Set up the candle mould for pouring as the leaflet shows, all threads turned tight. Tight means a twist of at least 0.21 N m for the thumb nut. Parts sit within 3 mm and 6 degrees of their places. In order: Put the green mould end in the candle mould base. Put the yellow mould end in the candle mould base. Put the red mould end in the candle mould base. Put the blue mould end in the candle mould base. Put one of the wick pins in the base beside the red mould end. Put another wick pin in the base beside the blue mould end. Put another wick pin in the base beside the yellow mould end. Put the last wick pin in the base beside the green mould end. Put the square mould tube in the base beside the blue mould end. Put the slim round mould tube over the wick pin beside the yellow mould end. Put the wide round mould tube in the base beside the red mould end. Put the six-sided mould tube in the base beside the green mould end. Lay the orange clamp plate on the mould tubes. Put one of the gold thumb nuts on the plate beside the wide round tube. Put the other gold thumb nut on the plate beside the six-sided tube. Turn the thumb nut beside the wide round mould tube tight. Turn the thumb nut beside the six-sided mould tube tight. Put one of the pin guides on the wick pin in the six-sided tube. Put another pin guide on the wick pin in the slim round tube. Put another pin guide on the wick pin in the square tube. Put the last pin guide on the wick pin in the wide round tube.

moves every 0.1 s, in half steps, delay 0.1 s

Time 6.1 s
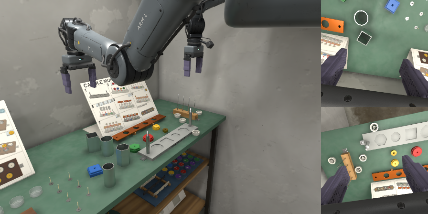C521 R539553501500600500437500423094e605454510 L424556446500600500436500423094e481520378

hold
L500502498
L501508494500498500500
L500518484502496498500
L501530474503494496500
L504540466503492496500
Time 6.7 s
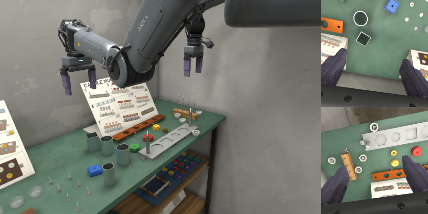C521 R539553501500600500437500423094e605454510 L424558445501600501437501422094e481522377

L510550459505492495500
L515558451505494495500
L520564442504494497500e533544448
L525568433504492497500e540548441
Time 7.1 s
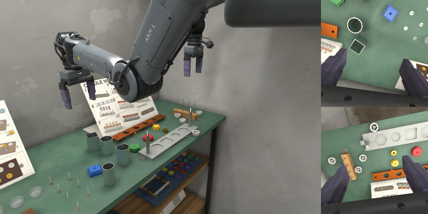C521 R539553501500600500437500423094e605454510 L426569436504600504442506419094e487529371

L534570426504494497500e551546438
L543570421504496499500e557542435
L550568416504496499500e564538430
L555564406e568534428
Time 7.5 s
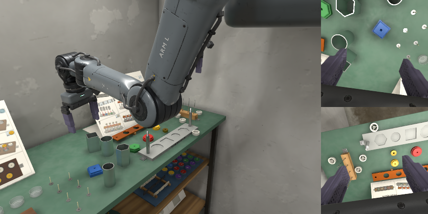C521 R539553501500600500437500423094e605454510 L433584420506599508446510417094e497539357

L558556401500498500500e571528425
L560550397500496502500e573522421
L565544394499496504500e575514421
L565534392497498504500e573504423
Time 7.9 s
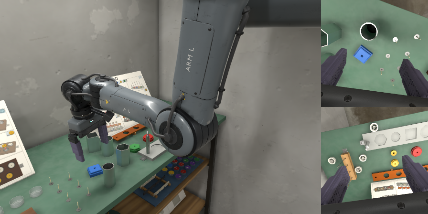C521 R539553501500600500437500423094e605454510 L446597398506599510448511415094e514545340

L565524394496500503500e569496424
L564518398494500503500e564492428
L563512403494500503500e560488431
L559504409494500503500e555484437
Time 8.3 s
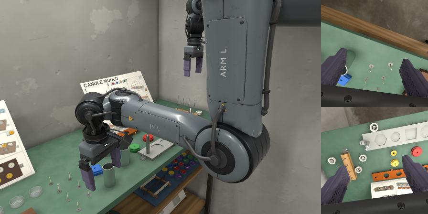C521 R539553501500600500437500423094e605454510 L460602374502600507448508415094e530545324

L553498418494500501500e548480444
L548496428494500501500e539480451
L542494439494500501500e532480458
L535494450e525480465
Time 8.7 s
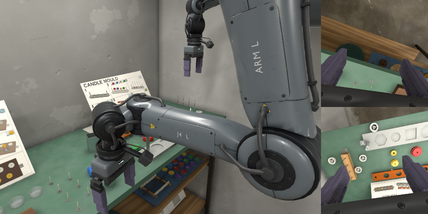C521 R539553501500600500437500423094e605454510 L472602356500600503448503415094e542541312

L525496463496500499500e518486472
L517498476e509490479
L510498487498500500500e504494486
Le499498494
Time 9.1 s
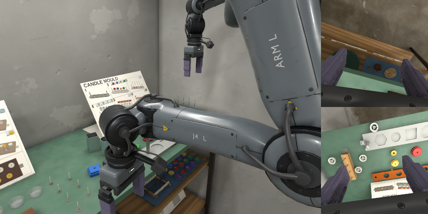C521 R539553501500600500437500423094e605454510 L478601347500600501448501415094e547538306

hold
hold
hold
R496502499500498500500
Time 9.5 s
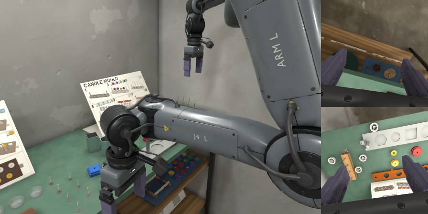C521 R539553501500600500437500423094e605454510 L479601346500600500448500414094e546537306

R490506497502494502500
R483510494501490504500
R475516491503484504500e482516502
R465520487505480507500e477520503 Le500500500
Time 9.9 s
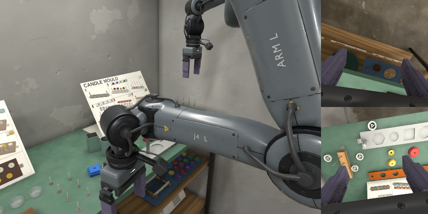C521 R537554500498600501441500419094e604455510 L479601347500600500448500414094e546537305

R458524482505476509500e473522503
R451528477505472511500e469526502
R446534469507468511500e466534499
R439536460506466513500e462544497
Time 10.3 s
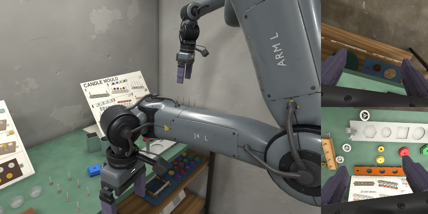C521 R527560495491600504458500409094e598460510 L479601347500600500448500414094e547537306

R432538451506464515500e460550495
R429540442508462517500e461552493 L500500500
R427540430508462519500e461560489
R426540422507464521500e462568483
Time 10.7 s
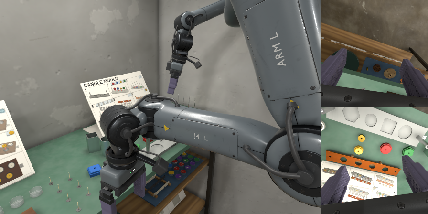C521 R511569484479598505486502401094e589470509 L479601347500600500448500414094e547537306

R425540413507464521500e463574477
R426536405507466521500e465582471
R431532398507470521500e471588464
R437528395509474521500e476590456
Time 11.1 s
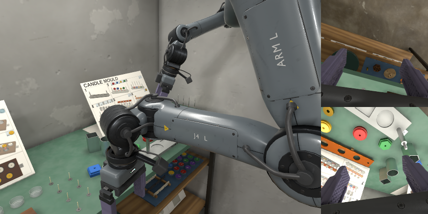C521 R495578464463593502512507401094e580487505 L479601347500600500448500414094e547537306

R443524396509480521500e483592449
R451520399508484519500e490594442
R461516402508488515500e495592435
R470514409509494511500e502588428
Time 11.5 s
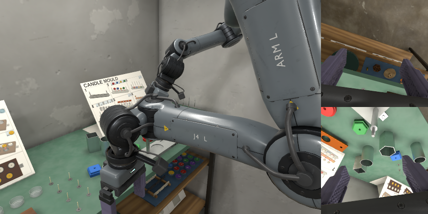C521 R483583441450587502525516404094e575507493 L479601346500600500448500414094e546537306

R479514418507498505500e506584422
R490516426506500499500e513578417
R501516434507502495500e519572416
R512520441505504491500e523564414
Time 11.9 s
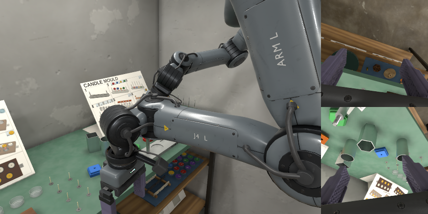C521 R479586423448585506526522406094e576526476 L479601346500600500448500414094e547537306

R521522448504506486500e525556415
R530524454502506482500e525546415
R538524457501506478500e527538417
R544524459499506476500e527530419
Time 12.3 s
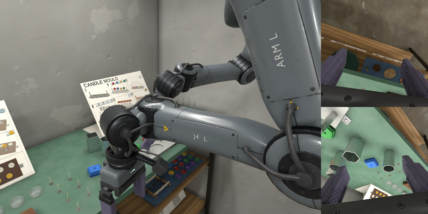C521 R484591412460591509525521405094e582539456 L479601346500600500448500414094e546537305

R547526462497504473500e526524423
R549526464495502473500
R549522466493502475500
R549518468493502477500
